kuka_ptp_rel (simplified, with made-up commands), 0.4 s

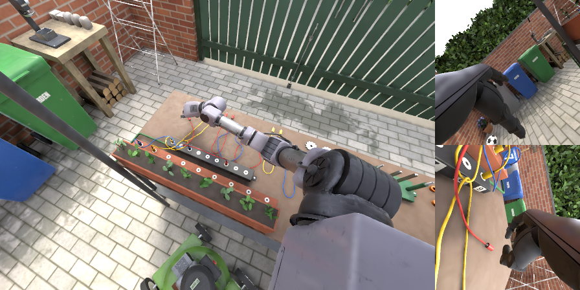R joints 12 34 80 44 -38 -58, 595 -525 67, 45 -40 -80, 79 60 15, 4, tips 16 33 109, 22 61 109, 5 43 74, -11 40 66, -27 37 59. L joints -30 24 129 1 -27 14, 416 322 138, 55 1 -83, -82 16 -54, 96, tips 15 12 123, 26 -105 124, 5 -106 125, -16 -106 122, -40 -102 103. Torso joints 526. Base. Head -63 60. Camera 190 -59 782, 23 -44 -87, -89 -45 0

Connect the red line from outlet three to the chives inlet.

R: PTP_REL {A1 2.55, A2 -2.30, A3 -6.10, A4 1.71, A5 4.27, A6 -8.06}
L: PTP_REL {A1 -0.06, A2 0.14, A3 -0.02, A4 -0.11, A5 0.07, A6 0.21}
